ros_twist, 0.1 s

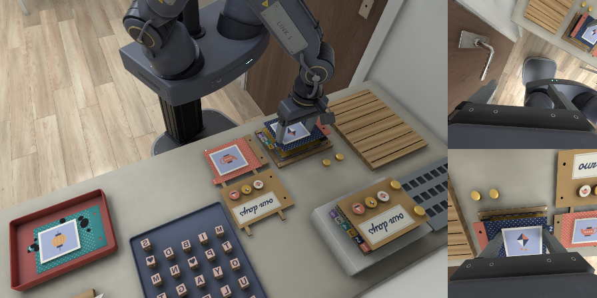R 467 -83 68, 0 0 -100, -35 -94 0, 83. L 273 270 355, 0 0 -100, 0 -100 0, 110. Base. Camera 677 -570 668, -41 42 -81, 71 70 1

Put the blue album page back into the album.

right_twist: {linear: {x: 0.000, y: -0.001, z: -0.009}, angular: {x: 0.00, y: 0.00, z: 0.00}}
right_gripper: {position: 0.073}
left_twist: {linear: {x: 0.000, y: 0.000, z: 0.000}, angular: {x: 0.00, y: 0.00, z: 0.00}}
left_gripper: {position: 0.110}
cmd_vel: {linear: {x: 0.000, y: 0.000}, angular: {z: 0.00}}
